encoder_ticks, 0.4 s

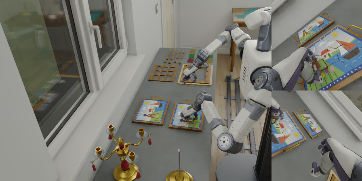R joints 54 87 -76 132 47 -45 45, 423 -305 122, 0 0 -100, 96 28 0, 33, tips 15 14 109, 15 80 110, 7 44 74, -10 40 66, -21 39 59. L joints 29 22 -64 115 12 -84 60, 425 -10 19, -10 -9 -99, -98 20 8, 25, tips 16 -19 107, 16 -73 108, 6 -45 63, -10 -43 56, -22 -42 50. Torso joints 665. Base. Camera 473 1370 1126, 17 -83 -53, -98 -15 -9
2657,3034,1182,3552,2580,1536,2561,33,15,14,109,15,80,110,7,44,74,-10,40,66,-21,39,59,2382,2301,1317,3356,2188,1096,2735,25,16,-19,107,16,-73,108,6,-45,63,-10,-43,56,-22,-42,50,665,0,0,2048

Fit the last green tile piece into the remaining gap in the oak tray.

2657,3034,1182,3552,2580,1536,2561,33,15,14,109,15,80,110,7,44,73,-10,40,66,-21,39,59,2375,2291,1275,3359,2089,1084,2748,10,17,-30,104,18,-61,103,6,-44,63,-10,-43,56,-21,-42,50,665,0,0,2048
